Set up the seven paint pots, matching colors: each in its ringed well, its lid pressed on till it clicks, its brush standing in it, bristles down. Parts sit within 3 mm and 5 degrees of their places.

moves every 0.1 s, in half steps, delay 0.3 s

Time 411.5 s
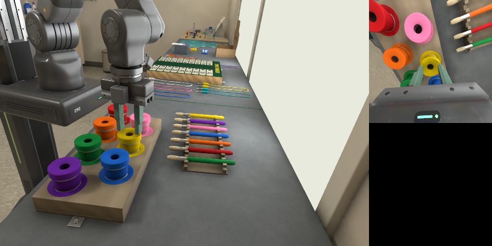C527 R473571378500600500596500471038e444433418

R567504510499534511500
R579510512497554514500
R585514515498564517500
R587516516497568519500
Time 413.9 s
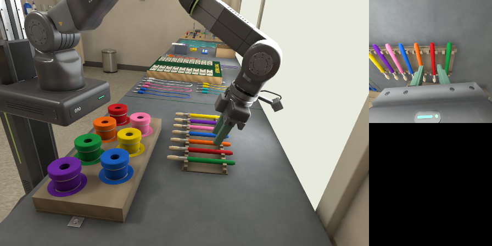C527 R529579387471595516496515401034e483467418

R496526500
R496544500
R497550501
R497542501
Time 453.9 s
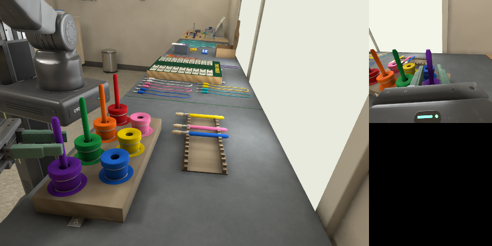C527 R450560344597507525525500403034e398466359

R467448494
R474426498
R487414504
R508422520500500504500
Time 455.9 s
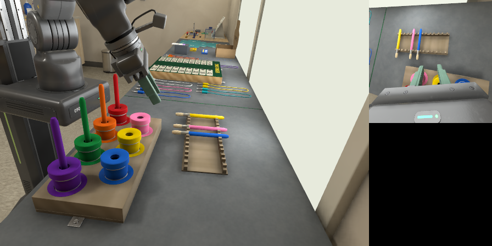C527 R493552387536591520513517402034e435427424

R569520567497502553500
R570522565497502553500
R568528565497502553500
R563540562499500549500
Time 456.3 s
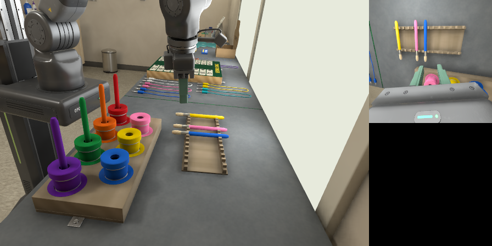C527 R509556402497598518505518402034e457437430

R556552556499500540500
R545564544499500529500
R532568530501502516500
R515556515501502507500
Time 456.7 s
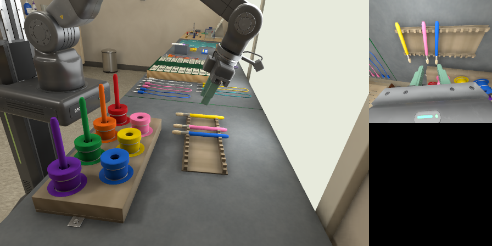C527 R523564415460590516498516401034e481457436

R504536505
R500516500
R498504499
hold
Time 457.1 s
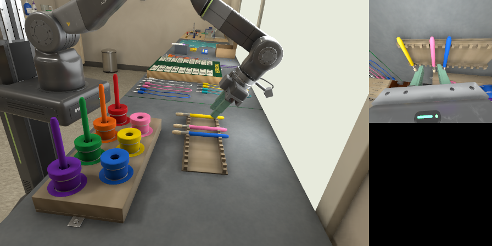C527 R530577421450585516495515401034e490470438

hold
hold
hold
R496498498
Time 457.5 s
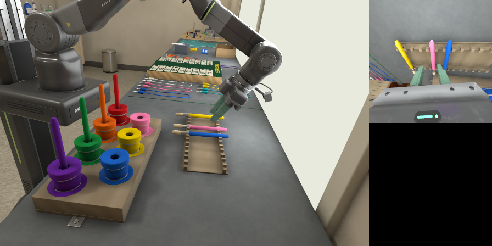C527 R530578421451585516495515401034e490471437

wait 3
R497512501
R496528500
R496542498
R498550499500498500500
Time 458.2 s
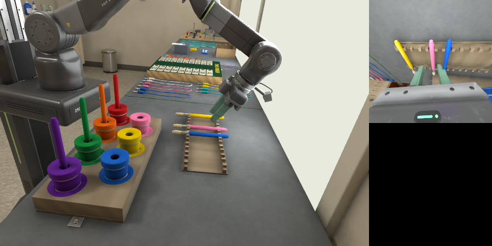C527 R529578420451586516495515401034e490471437

R498542499
R497526501
R498512499
hold
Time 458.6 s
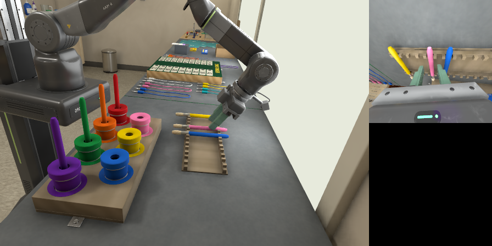C527 R529588420450585515496516401034e493477437

R500498500
R499498502500500500466
hold
hold
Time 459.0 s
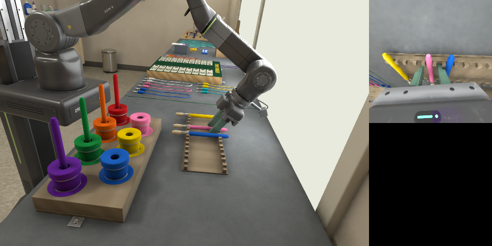C527 R529591420450585515496515401034e494478437

hold
hold
hold
hold
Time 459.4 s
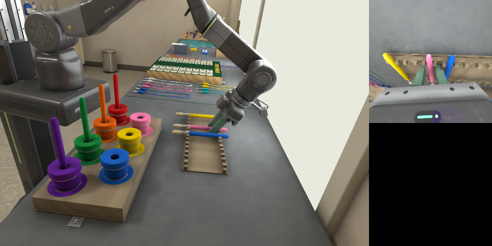C527 R529591420450585515496515401012e494478437

hold
R498486499
R498470499501500498500
R496446498504496493500
R494426499508492488500
R490420497520480474500
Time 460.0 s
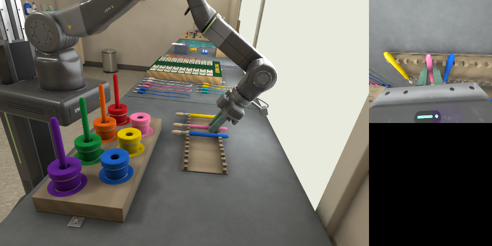C527 R529588420451586515496516401011e493476437

R484426496529468461500
R477432492535464455500
R472436492536462453500
R467442490537462451500
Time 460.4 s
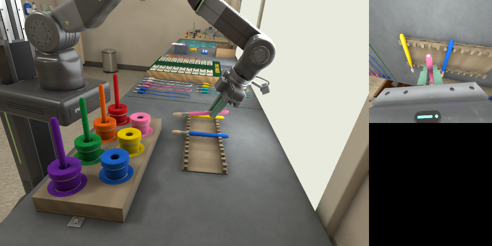C527 R527572420465591521515528405011e482459435

R460446490537462451500
R454448489536462453500
R452452489534462452500
R448456487537462451500
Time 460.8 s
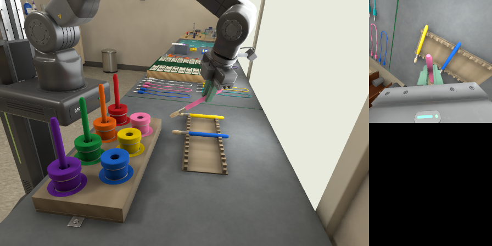C527 R521560418489591540552540424011e466444429

R444460487537462451500
R440462485536462453500
R438462486534462452500
R434462484536462453500
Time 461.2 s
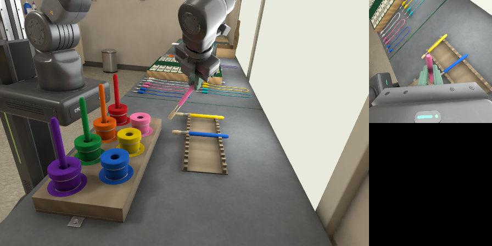C527 R510550415506578563583531453011e454438420

R429462481535464455500
R418462475524474467500
R409466471511486483500
R413478473
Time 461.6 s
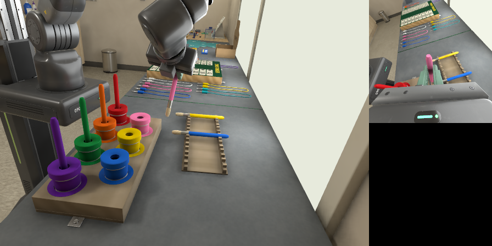C527 R496542411510556583598507483011e449439410

R426492477501496498500
R453508487
R477516492
R491512500499500502500
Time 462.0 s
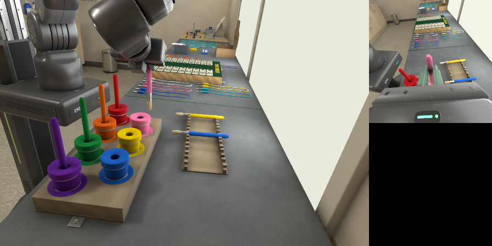C527 R478537405509550586599499490011e440436406

R496504503
hold
hold
hold
